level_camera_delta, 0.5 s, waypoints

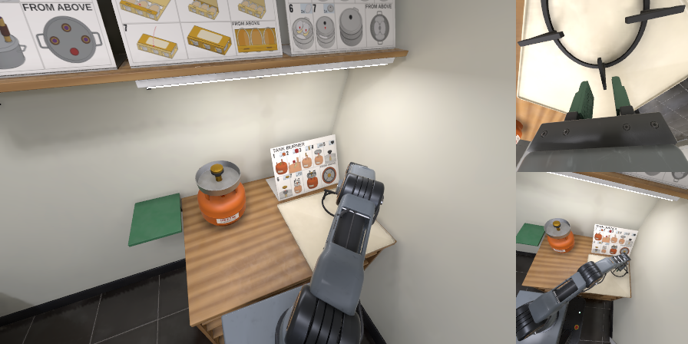R 415 720 610, 0 100 1, 90 0 -43, 32. Base. Camera 842, 0 66 75, 100 0 0

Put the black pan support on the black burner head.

R502554497500501500500
